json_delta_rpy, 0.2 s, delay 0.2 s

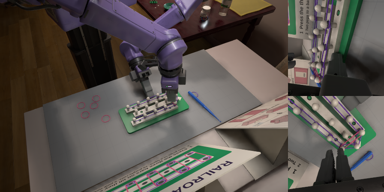R 517 5 104, 11 9 -99, -65 76 0, 9. L 423 -13 32, 81 -20 -55, -54 14 -83, 0. Base. Camera 760 -313 612, -48 38 -79, 64 77 -1

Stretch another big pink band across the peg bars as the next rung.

{"right": {"position": {"x": -23.9, "y": -37.6, "z": -3.5}}}
